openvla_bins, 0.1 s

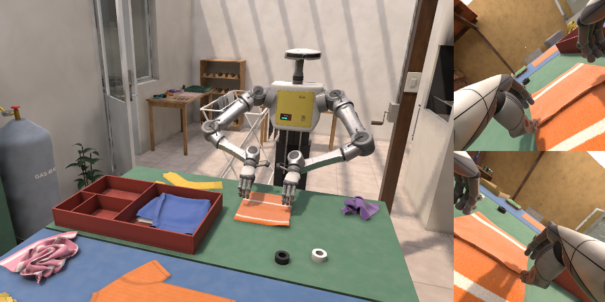R 99 217 1565, -12 99 -1, -26 -4 -97, 32, tips 15 26 134, 25 75 135, 6 75 135, -11 75 131. L 281 240 1515, -13 99 -1, 27 4 96, 32, tips 15 -27 134, 25 -75 135, 6 -75 135, -11 -75 131. Base. Camera 1595, 2 -94 -34

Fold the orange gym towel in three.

130 124 134 133 129 127 81 128 128 128 128 128 128 128 128 128 128 128 128 130 124 135 133 129 127 78 128 128 128 128 128 128 128 128 128 128 128 128 128 128 128
